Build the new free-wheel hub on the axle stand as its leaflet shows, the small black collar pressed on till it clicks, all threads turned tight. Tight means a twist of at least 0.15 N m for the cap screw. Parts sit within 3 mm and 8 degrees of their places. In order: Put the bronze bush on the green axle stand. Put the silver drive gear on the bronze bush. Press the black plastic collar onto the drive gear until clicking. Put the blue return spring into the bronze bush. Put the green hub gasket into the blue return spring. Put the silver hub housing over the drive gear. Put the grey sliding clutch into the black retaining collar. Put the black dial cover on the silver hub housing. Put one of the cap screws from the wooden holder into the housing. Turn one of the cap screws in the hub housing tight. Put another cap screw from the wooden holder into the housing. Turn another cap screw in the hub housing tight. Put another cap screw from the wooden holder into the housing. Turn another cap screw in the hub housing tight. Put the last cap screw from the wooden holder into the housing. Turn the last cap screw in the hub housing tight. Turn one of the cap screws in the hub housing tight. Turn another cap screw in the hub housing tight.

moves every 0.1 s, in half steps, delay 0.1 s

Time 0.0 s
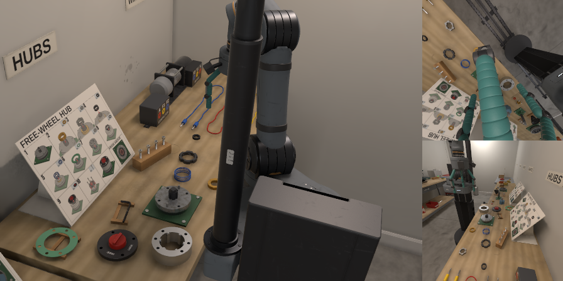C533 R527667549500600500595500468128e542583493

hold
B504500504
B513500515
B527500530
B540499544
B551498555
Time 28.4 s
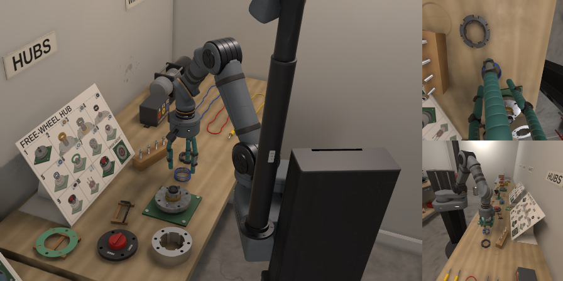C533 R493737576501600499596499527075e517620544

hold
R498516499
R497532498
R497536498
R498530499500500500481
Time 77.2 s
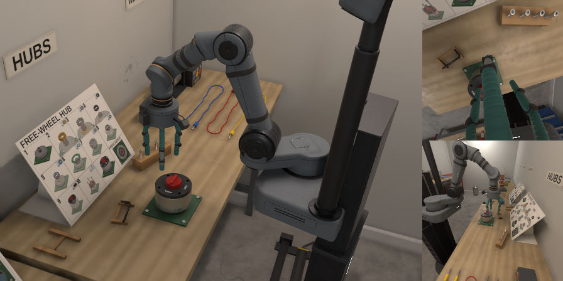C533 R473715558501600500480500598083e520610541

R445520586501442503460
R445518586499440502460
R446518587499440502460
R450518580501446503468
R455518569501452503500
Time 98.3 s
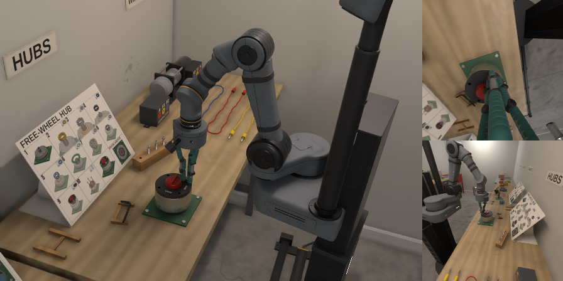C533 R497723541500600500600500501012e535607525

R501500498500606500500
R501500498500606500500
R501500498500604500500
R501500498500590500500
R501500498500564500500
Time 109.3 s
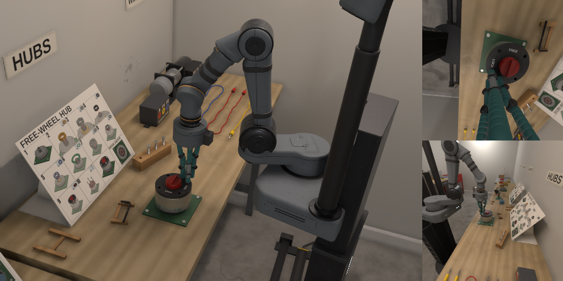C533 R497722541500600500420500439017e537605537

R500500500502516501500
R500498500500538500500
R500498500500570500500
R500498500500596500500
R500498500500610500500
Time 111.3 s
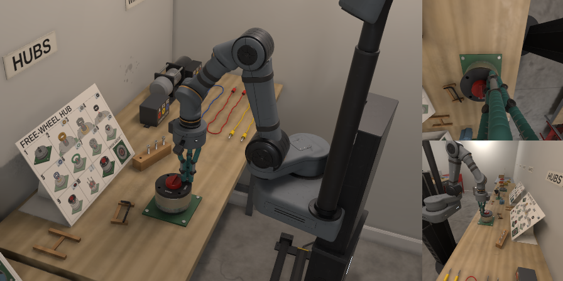C533 R497723541500600500595500531010e535607526

R501498498500612500500
R501498498500612500500
R501498498500612500500
R501498498500612500500
R501498498500612500500
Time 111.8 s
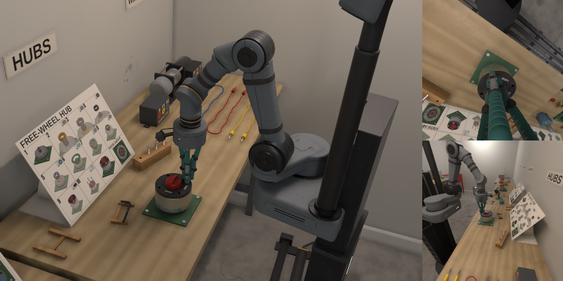C533 R497723541500600500567500426010e536608524

R501498498500614500500
R501498498500614500500
R501500498500610500500
R500500500500584500500
R500500500500556500500
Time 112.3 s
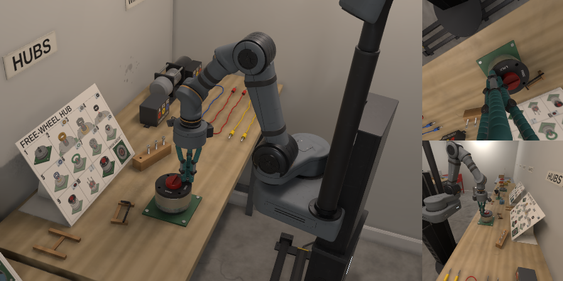C533 R497723541500600500479500402012e536608523

R500500500500528500500
R501500498500510500500
hold
hold
R500500500500498500510
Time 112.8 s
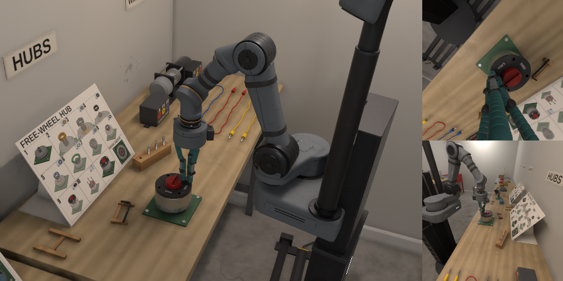C533 R497723541500600500467500406011e536608523

R500500500500498500506
hold
hold
R500496500
R500480500
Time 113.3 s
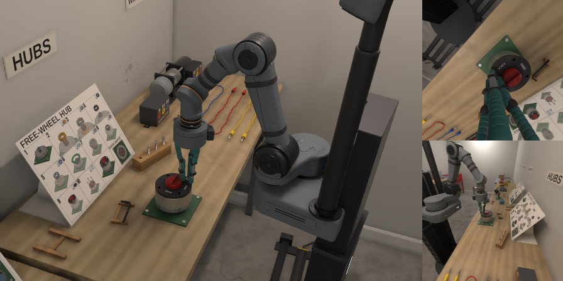C533 R498723541500600500467500405017e536608523

R497462501500500500507
R494444506500492500500
R492440514500480500500
R479464530499456497500
R468492544499432497500
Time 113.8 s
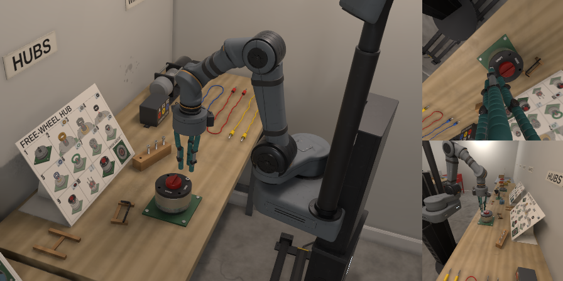C533 R496711543499600500478500403024e541606521

R460510557498416499500
R457514562500406500500
R455514564500402500500e450518547
R455514564499402502500
R455516564499402502500
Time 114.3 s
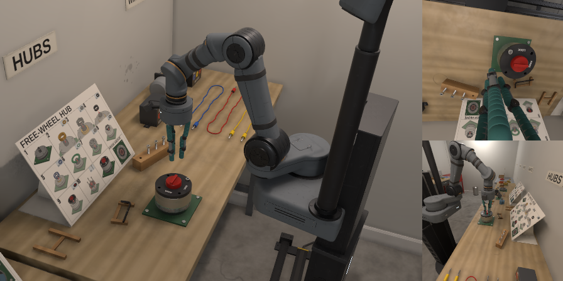C533 R484714560501600500563499423024e527610535

R453514568501400503500
R453514568501400503500
R455514564501400503500
R455514564500402500500
R455514564500402500500
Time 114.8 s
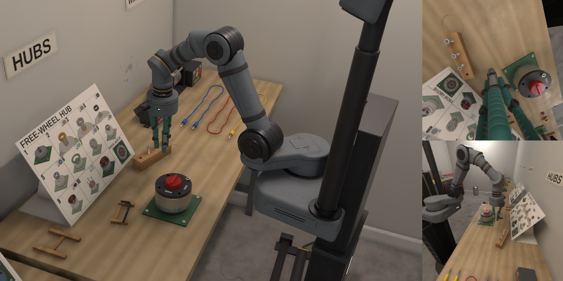C533 R473717576501600500600499495024e517614548

R455516564501404503500
R459514559501408503500
R464512551499422502500
R470514540499438502500
R480520528501458503500
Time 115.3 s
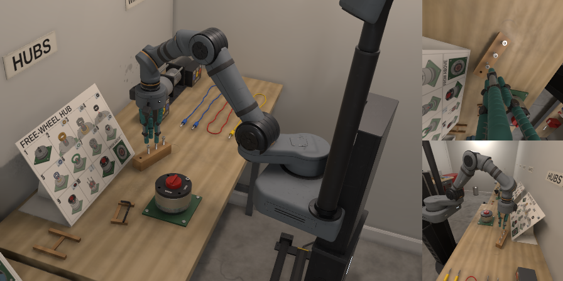C533 R461722593501600500569500572024e506623565

R489520514502476501500
R495512504502490501500
hold
hold
hold
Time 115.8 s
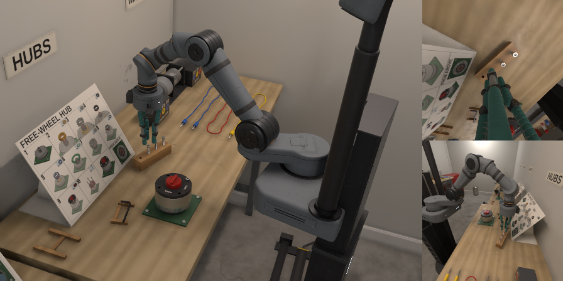C533 R460725595500600500560500580024e505624567

R500512500
R501524498
R503526499
R502522501500500500483
R502514501
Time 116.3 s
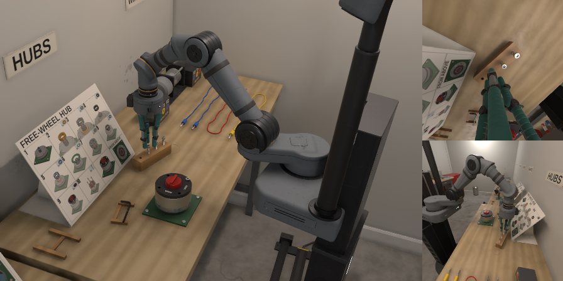C533 R460729595500600500561500580024e504625567

R500506500
hold
hold
R500500500
hold
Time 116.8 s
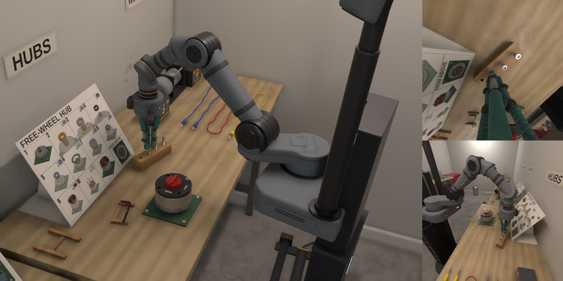C533 R460730595500600500561500580012e503626568

hold
hold
R500480500
R500456500
R501428498500496500500
R504418490500486500500
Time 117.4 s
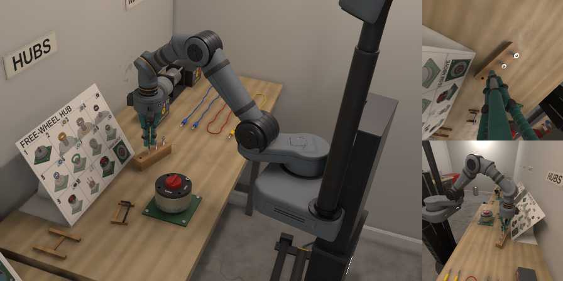C533 R460726595500600500561500580012e505624567

R506434471498462499500
R512458451498436499500
R515476434499414497500
R520484423501400498500e523474451
R519488420501394498500e524476449
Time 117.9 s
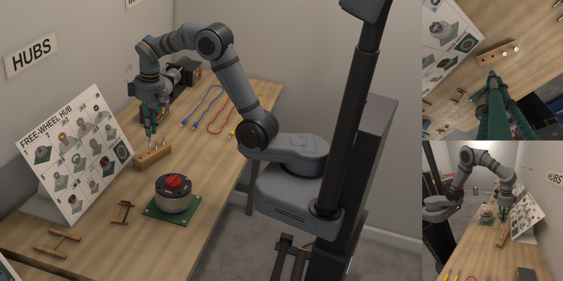C533 R462711585500600500520500598012e512616560

R519488420498394499500e527478456
R519486420499394497500
R521486421499394497500
R521486421499392497500
R521486421498392499500
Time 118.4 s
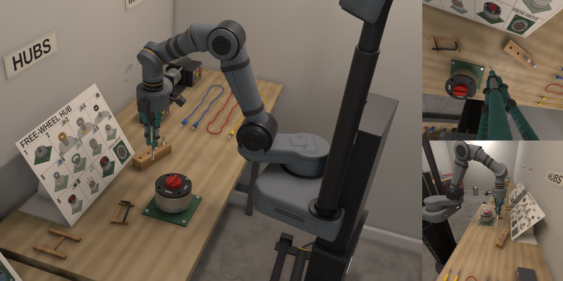C533 R468707562500600501423499563012e522609546

R519488420498394499500
R519488420499394497500
R518486422499396497500
R518488426498400499500
R516492437498414499500
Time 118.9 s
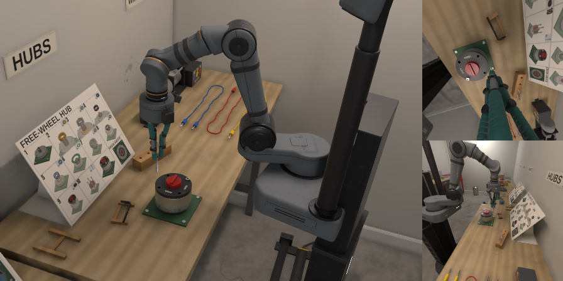C533 R473704542500600501402500479012e528607540

R513500449498432499500
R508514468498456499500
R503526483498476499500
R501520494
hold
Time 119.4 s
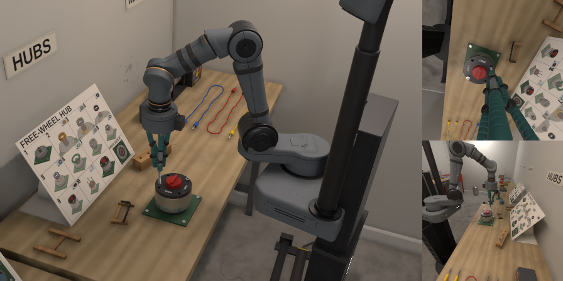C533 R476705530500600500428500431012e529606537

hold
hold
R498508503
R495514504
R496518502500498500500
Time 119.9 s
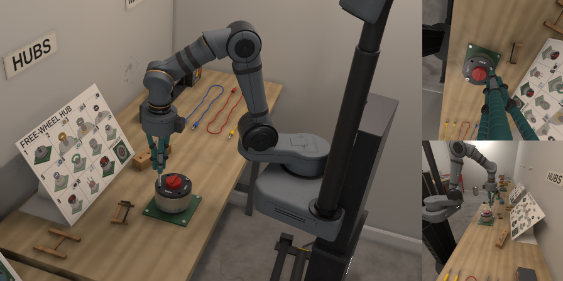C533 R476707530500600500428500431012e528607537

R500518500500494500500
R503524499500486500500
R500528500499476502500
R500534500499470502500
R501534498500468500500
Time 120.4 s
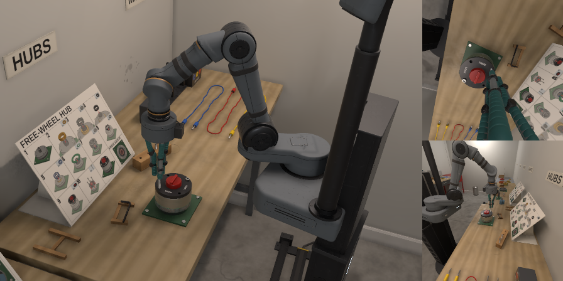C533 R476714531500600500438500422012e524608538

R501532498500472500500
R500528500500476500500
R502524501500486500500
R502518501
hold
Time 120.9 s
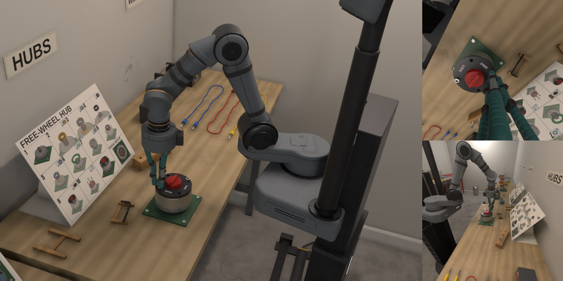C533 R476722531500600500455500411012e520609538

R500504500
R500504500500500500500
hold
hold
R500504500500516500500
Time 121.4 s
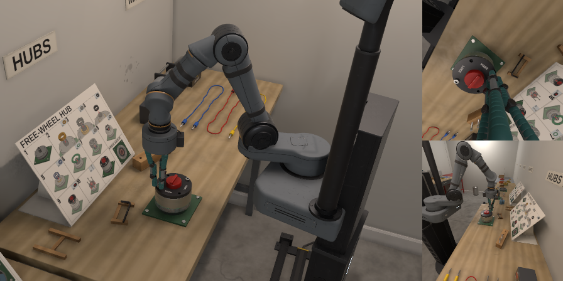C533 R476722531500600500455500411012e520609538

R500504500500538500500e497500486
R500504500500570500500
R500504500500596500500
R500504500500608500500
R500504500500610500500
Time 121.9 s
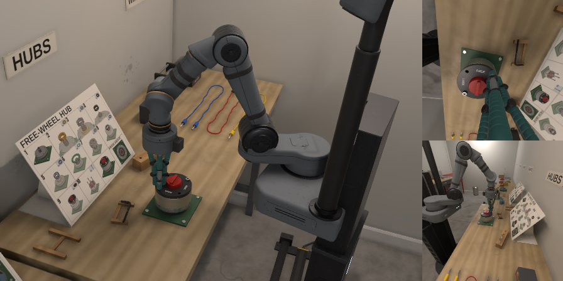C533 R476722531499600500414499449012e520609535

R500504500500610500500
R500504500498612499500
R500504500498612499500
R500504500500612500500
R500504500500612500500
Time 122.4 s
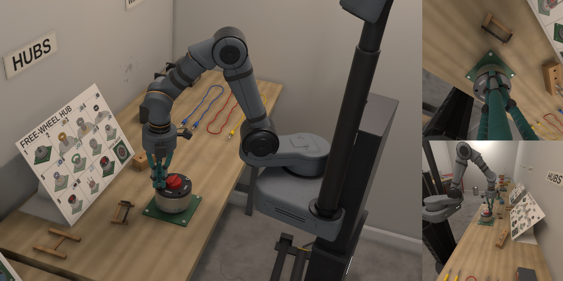C533 R476722531500600500411500546012e520609532

R500504500500612500500
R500504500500610500500
R500502500500610500500
R500502500500612500500
R500502500500612500500e503506480
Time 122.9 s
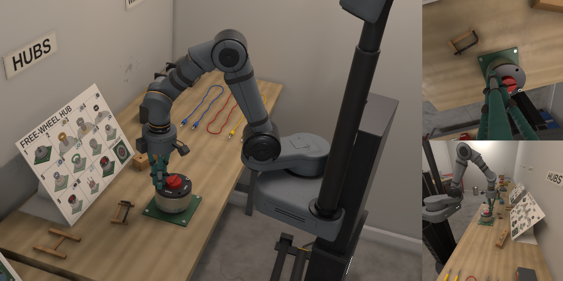C533 R476722531500600500493500600012e520610529

R500502500499610502500
R500502500500612500500
R500502500500612500500
R500502500500612500500
R500502500502612501500
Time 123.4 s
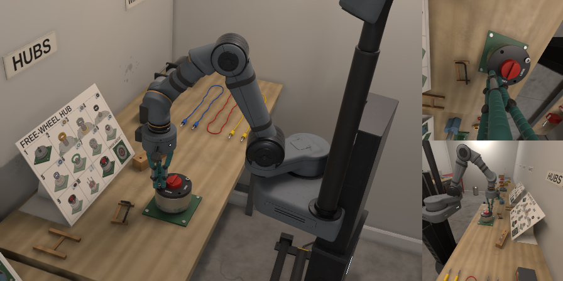C533 R476722531500600500581500558012e521611525

R500502500502610501500
R500502500500610500500
R500502500500610500500
R500502500500610500500
R500500500500612500500
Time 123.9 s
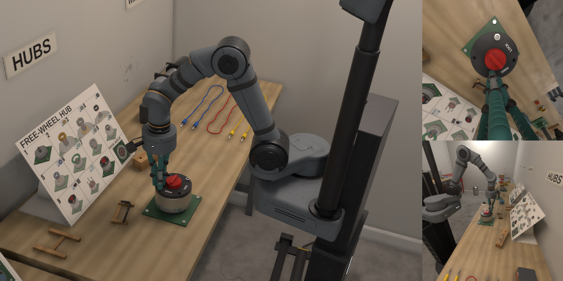C533 R476722531500600500592500462012e522612523

R500500500502612501500
R500500500502606501500
R500500500500582500500
R500500500500552500500
R500500500500526500500
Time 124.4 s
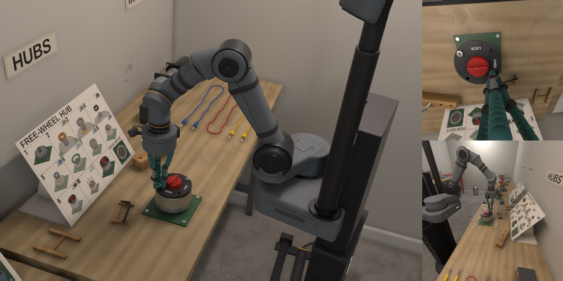C533 R476722531500600500529500404012e522613521

hold
hold
R500500500500500500510
R500500500500500500505
hold
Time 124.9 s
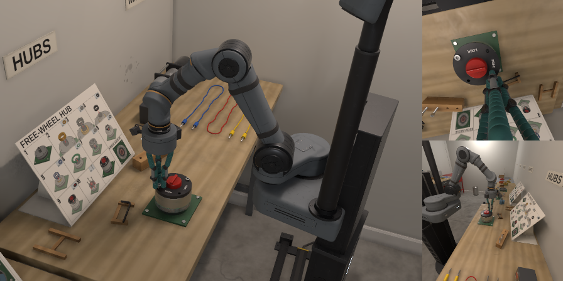C533 R476722531500600500522500402017e522613521

hold
R500498500500496500500
R500488500500482500500
R500478500500464500500
R500482500500436500500
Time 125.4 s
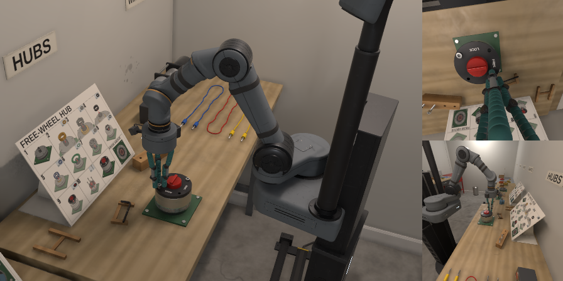C533 R476721531500600500531500405017e523613521

R500494500500412500500
R500500500500400500500
R500500500500398500500
R500500500500396500500
R500500500499396497500
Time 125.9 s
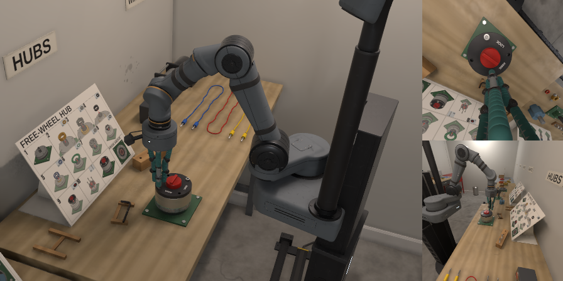C533 R476719531500600500595501469017e524611523

R500500500499398497500
R500500500500398500500e500498504
R500500500499398502500
R500500500500398500500
R499500502500396500500
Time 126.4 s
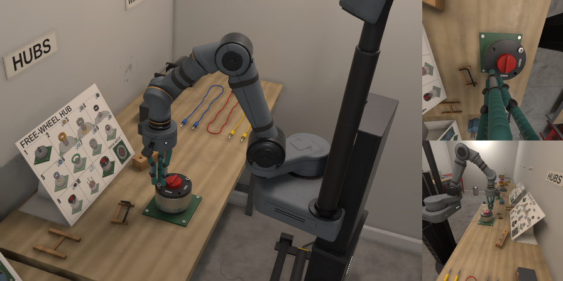C533 R476719530499600500586500551017e523610524

R499502502498396499500
R500500500499398497500
R500500500501398498500
R500500500500398500500
R500500500498398499500
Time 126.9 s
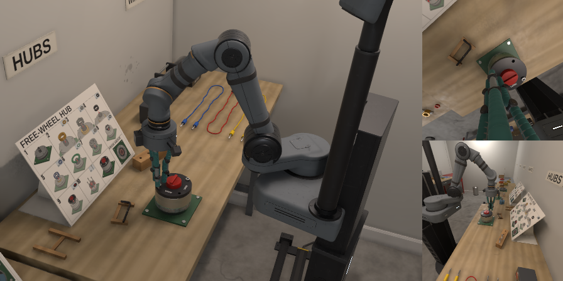C533 R476719531500600501507499600017e523609527

R500500500498398499500e499498506
R500500500500396500500
R501500498500396500500
R500500500500398500500
R499500502500398500500
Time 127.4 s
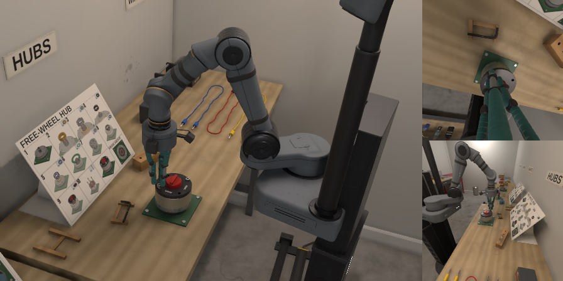C533 R476719530500600500423500563017e522609530

R500502500500402500500
R500514500500424500500
R500526500500450500500
R500520500499474497500
R500508500498494499490
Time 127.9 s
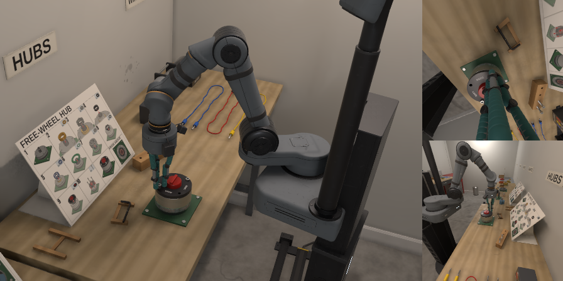C533 R476723531500600500400500499017e521609533

R500500500500516500500
R502498501502538501500
R500498500500570500500
R500498500500598500500
R500498500500610500500
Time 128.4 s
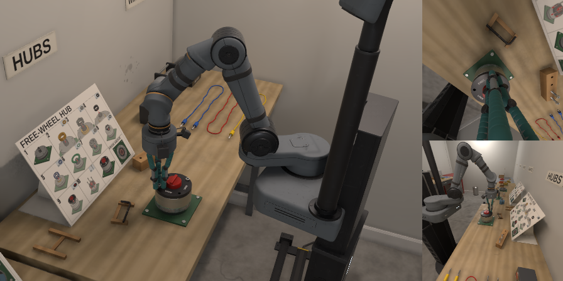C533 R476723531500600500407500536012e520609532

R500498500500612500500
R500498500499612502500
R500498500501612503500
R500498500502612501500
R500498500500612500500
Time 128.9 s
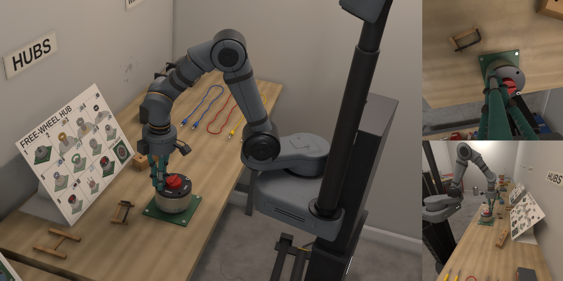C533 R476723531500600500483500599012e520610529

R500498500500612500500e504504482
R500498500500612500500
R500498500502612501500
R500498500501612503500
R500498500499612502500
